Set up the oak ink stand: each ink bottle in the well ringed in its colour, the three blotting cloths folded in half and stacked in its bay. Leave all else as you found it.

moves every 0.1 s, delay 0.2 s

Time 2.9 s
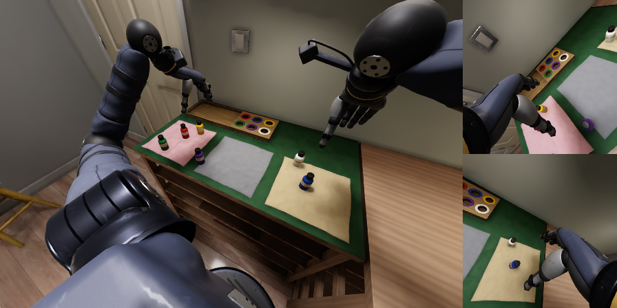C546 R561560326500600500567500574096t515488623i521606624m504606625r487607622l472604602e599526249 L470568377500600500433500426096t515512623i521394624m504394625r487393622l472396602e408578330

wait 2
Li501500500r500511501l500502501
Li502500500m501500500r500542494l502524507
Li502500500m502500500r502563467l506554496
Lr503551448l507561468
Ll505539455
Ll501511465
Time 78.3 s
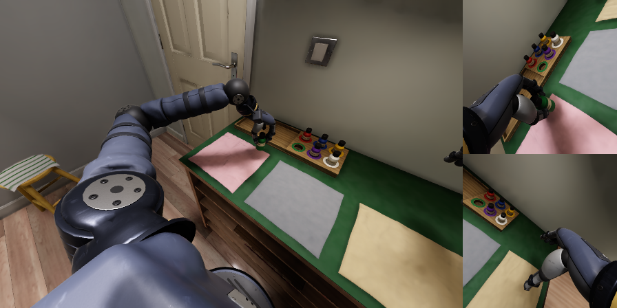C546 R606560291500600500560500580096t515488623i521606624m504606625r487607622l472604602e624537201 L532598364500600500407500463025t515475624i524435625m506434625r490458557l478459551e431568347

L548499511501489500500
L547499510501489500500
L546501510501489499500
L543506510500489499500
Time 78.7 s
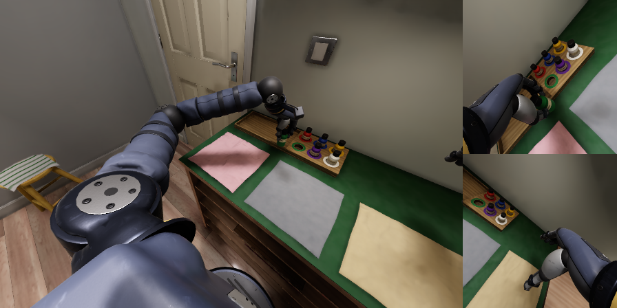C546 R606560291500600500560500580096t515488623i521606624m504606625r487607622l472604602e624536201 L553597368499600500415499448025t515475624i524435625m506434625r490457556l478458551e455569352

L532510508500492500500
L518514505501495500500
L507512502t501475492i498510497m500514494r500499500
L501506501t501478493i498509497m500512495
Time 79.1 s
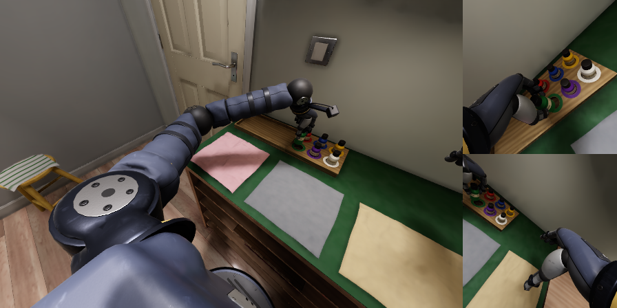C546 R606560291500600500560500580096t515488623i521606624m504606625r487607622l472604602e624536201 L572599372500600499424499435025t515475624i524435625m506434625r490457556l478458551e474570351

Lt501480495i499508498
hold
Lt501480494
hold
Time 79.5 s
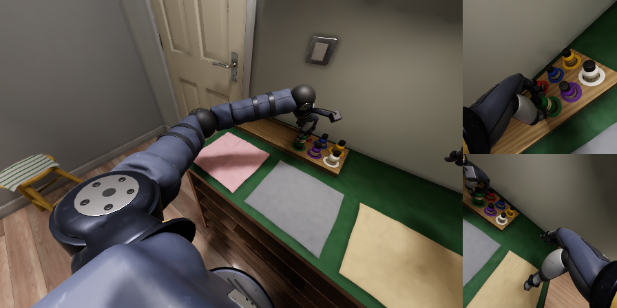C546 R606560291500600500560500580096t515488623i521606624m504606625r487607622l472604602e624536201 L574603373500600500425500434026t515475624i523434625m506434625r490457556l478458551e476571350

hold
hold
L500505500
L501510500
L501513500
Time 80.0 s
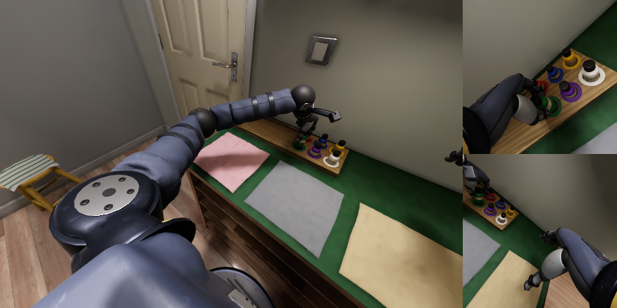C546 R606560291500600500560500580096t515488623i521606624m504606625r487607622l472604602e624536201 L574603373500600500425500434026t515475624i524435625m506434625r490457556l478458551e476571351

L500513500
L499512500
L500510500
L500506500
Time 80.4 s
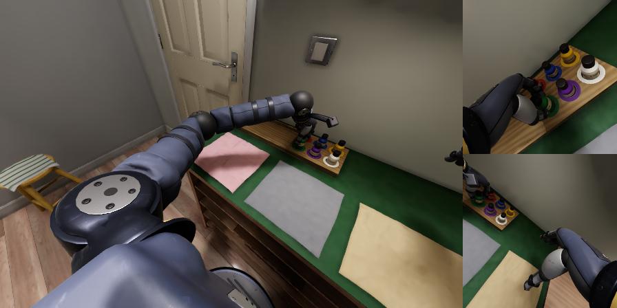C546 R606560291500600500560500580096t515488623i521606624m504606625r487607622l472604602e624536201 L574608373500600500425500434026t515475624i524435625m506434625r490457556l478458551e476574350

hold
hold
Lt500490498i499504499m500506498
Lt501500500i500501500m500501500
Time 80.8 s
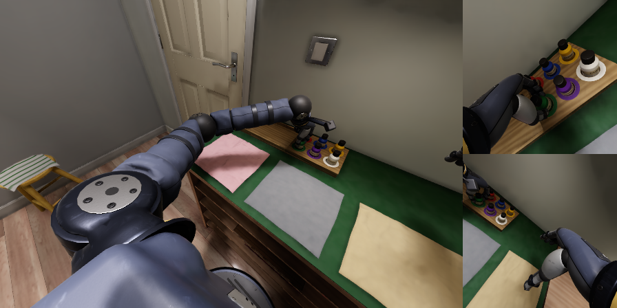C546 R606560291500600500560500580096t515488623i521606624m504606625r487607622l472604602e624536201 L574611373500600500425500434026t515475624i524435625m506434625r490457556l478458551e476575350

Lt500501500i500498500m500499500
Lt500502500i500497500m500497500
L500501500t500503500i500496500m500496500
Lt500507500i500492500m500490500r500501502l500501501
Lt500508500i500491500m500490500r500500504l501503503
Lt500505500i500493500r500501504l500501504
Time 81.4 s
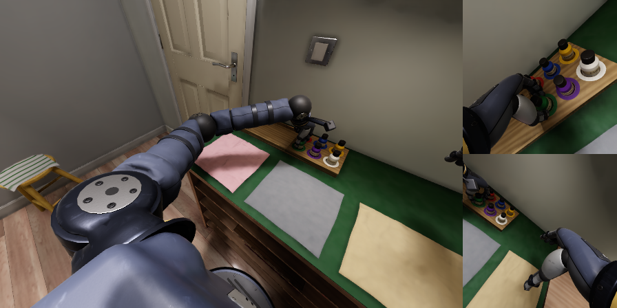C546 R606560291500600500560500580096t515488623i521606624m504606625r487607622l472604602e624536201 L574611373500600500425500434032t515479625i524432625m507431625r490457556l478458551e475575350

Lt500501500i500496500r500503504l500501503
Lr500503504l500501506
Lr500501504
Lr500499503
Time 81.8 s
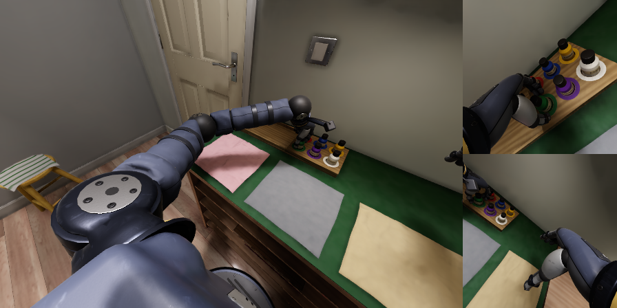C546 R606560291500600500560500580096t515488623i521606624m504606625r487607622l472604602e624536201 L574611373500600500425500434048t515485625i524423625m507422626r490458560l478460554e476575350

Lr500500502
Lr500500502
hold
L500495500
L500486500e501490502
